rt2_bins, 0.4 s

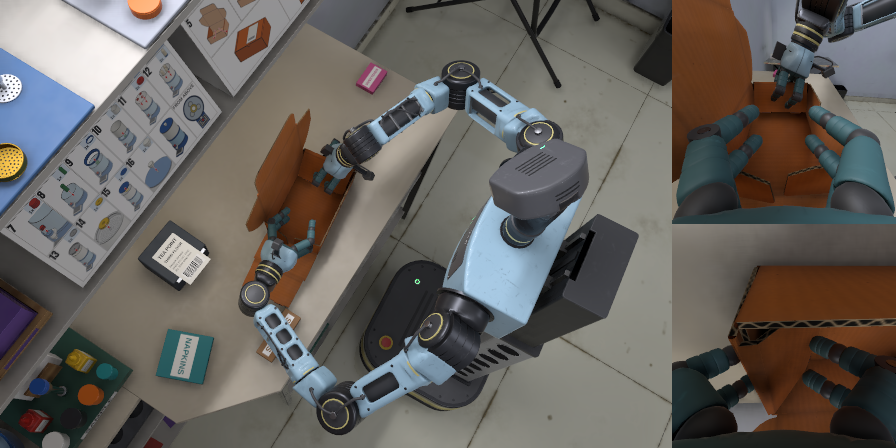R 503 -65 32, 37 8 -93, -10 99 5, 42, tips 19 -28 112, 19 31 115, -19 26 111, -19 -28 112. L 481 107 94, 5 -98 -18, -100 -5 1, 51, tips 19 33 131, 19 -34 132, -19 -33 131, -19 33 131. Base. Camera 225 529 1491, 12 -31 -94, -88 -48 5

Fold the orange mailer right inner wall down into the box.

0 128 125 124 128 126 128 154 128 127 128 128 128 128 128 124 127 128 128 128 128 128 128 128 128 128 138 128 128 128 128 128 128 128 128 129 128 128 128 128 128 128
